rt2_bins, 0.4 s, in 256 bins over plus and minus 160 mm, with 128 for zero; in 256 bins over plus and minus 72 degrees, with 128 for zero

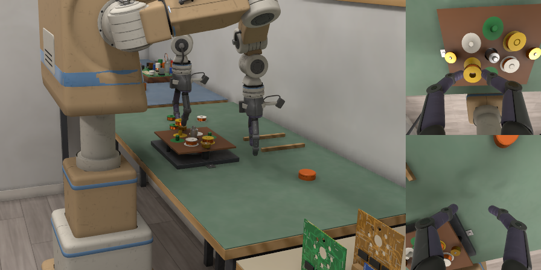R 410 -181 70, 7 -1 -100, -38 -92 -2, 59, tips 0 -38 146, 0 37 146. L 276 48 99, 1 0 -100, 0 -100 0, 29, tips 0 22 145, 0 -24 146. Base. Camera -310 -1436 543, 39 87 -30, 92 -40 3

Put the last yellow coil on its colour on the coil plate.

0 180 76 120 126 125 156 135 128 128 128 128 128 128 128 128 128 128 128 128 226 128 128 128 128 128 128 128 128 128
